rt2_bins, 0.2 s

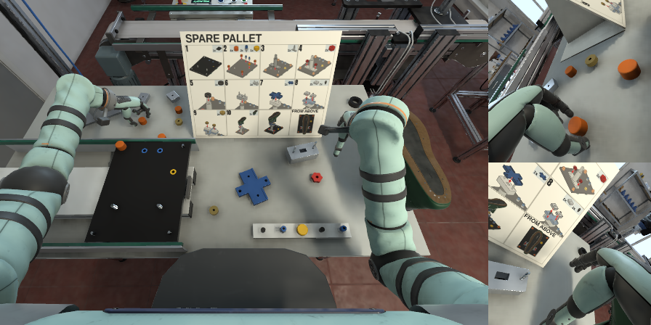R 458 -250 120, 0 0 -100, 94 -34 0, 81, tips 13 -10 103, 18 89 104, 3 90 105. L 608 350 17, 0 0 -100, -71 70 -1, 22, tips 13 -15 105, 13 -63 105, 5 -36 62. Base. Head 0 54. Camera 121 1 587, 49 0 -87, 0 -100 0

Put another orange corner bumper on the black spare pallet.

0 128 128 128 128 128 128 0 128 128 128 128 128 128 128 128 128 128 128 127 128 128 128 187 128 127 128 128 129 128 128 128 128 128 128 128 128 128
